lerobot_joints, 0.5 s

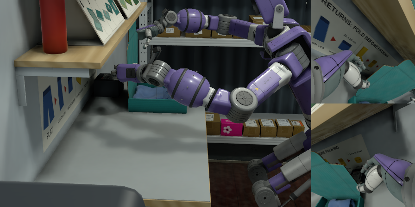R joints 129 57 -87 78 -64 38 -141, 692 -211 193, 12 81 -57, 99 -15 -1, 38, tips 15 20 124, 21 73 125, 4 73 125, -12 74 122. L joints 91 46 -32 77 104 -47 37, 693 202 193, 13 -96 -26, -99 -14 0, 38, tips 15 -20 125, 21 -73 126, 4 -73 126, -13 -74 122. Torso joints 277. Base. Camera 468 1906 655, 6 -94 -33, -100 -7 1
{"right_j1.pos": 129.5, "right_j2.pos": 56.7, "right_j3.pos": -86.8, "right_j4.pos": 77.9, "right_j5.pos": -63.8, "right_j6.pos": 38.2, "right_j7.pos": -141.3, "right_grip.pos": 39, "right_thumb_x.pos": 15.0, "right_thumb_y.pos": 20.4, "right_thumb_z.pos": 124.2, "right_index_x.pos": 21.3, "right_index_y.pos": 73.1, "right_index_z.pos": 125.4, "right_middle_x.pos": 3.7, "right_middle_y.pos": 73.3, "right_middle_z.pos": 125.0, "right_ring_x.pos": -12.2, "right_ring_y.pos": 74.1, "right_ring_z.pos": 121.7, "left_j1.pos": 90.9, "left_j2.pos": 46.4, "left_j3.pos": -31.8, "left_j4.pos": 76.6, "left_j5.pos": 104.2, "left_j6.pos": -46.9, "left_j7.pos": 37.5, "left_grip.pos": 40, "left_thumb_x.pos": 15.3, "left_thumb_y.pos": -19.8, "left_thumb_z.pos": 124.6, "left_index_x.pos": 21.3, "left_index_y.pos": -73.2, "left_index_z.pos": 125.7, "left_middle_x.pos": 3.8, "left_middle_y.pos": -73.2, "left_middle_z.pos": 125.6, "left_ring_x.pos": -12.5, "left_ring_y.pos": -74.0, "left_ring_z.pos": 121.7, "t1.pos": 276.9, "forward.pos": 0.0, "left.pos": 0.0, "turn_left.pos": 0.0}

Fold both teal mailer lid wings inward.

{"right_j1.pos": 130.5, "right_j2.pos": 55.0, "right_j3.pos": -87.8, "right_j4.pos": 79.6, "right_j5.pos": -66.7, "right_j6.pos": 36.8, "right_j7.pos": -137.0, "right_grip.pos": 30, "right_thumb_x.pos": 15.6, "right_thumb_y.pos": 28.5, "right_thumb_z.pos": 123.3, "right_index_x.pos": 20.8, "right_index_y.pos": 67.4, "right_index_z.pos": 124.9, "right_middle_x.pos": 3.8, "right_middle_y.pos": 70.4, "right_middle_z.pos": 124.5, "right_ring_x.pos": -12.2, "right_ring_y.pos": 69.9, "right_ring_z.pos": 121.7, "left_j1.pos": 91.8, "left_j2.pos": 45.2, "left_j3.pos": -34.5, "left_j4.pos": 79.3, "left_j5.pos": 100.7, "left_j6.pos": -43.9, "left_j7.pos": 42.1, "left_grip.pos": 30, "left_thumb_x.pos": 15.3, "left_thumb_y.pos": -24.7, "left_thumb_z.pos": 124.2, "left_index_x.pos": 21.3, "left_index_y.pos": -69.2, "left_index_z.pos": 125.1, "left_middle_x.pos": 3.8, "left_middle_y.pos": -70.2, "left_middle_z.pos": 125.1, "left_ring_x.pos": -12.5, "left_ring_y.pos": -70.5, "left_ring_z.pos": 121.7, "t1.pos": 276.9, "forward.pos": 0.1, "left.pos": 0.2, "turn_left.pos": 0.0}
